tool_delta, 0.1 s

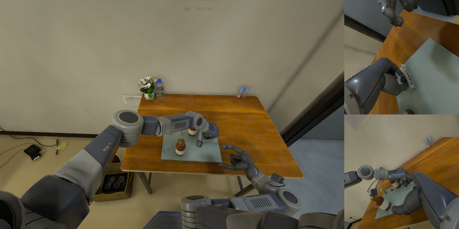R 227 565 267, -89 26 37, 39 0 92, 70, tips 15 4 125, 24 89 125, 6 89 125, -10 41 66, -21 39 60. L 211 665 429, 1 96 28, -100 0 4, 7, tips 15 -30 124, 16 -59 125, 6 -44 74, -10 -40 66, -21 -39 59. Base. Camera 692, 0 74 67, 100 0 0

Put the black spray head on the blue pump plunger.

R500500500500500500500t500500500i500499500m500499500r500500500l500500500 L500500500500500500493t500494499i501506498m500500498r500500498l501500498 B500500500
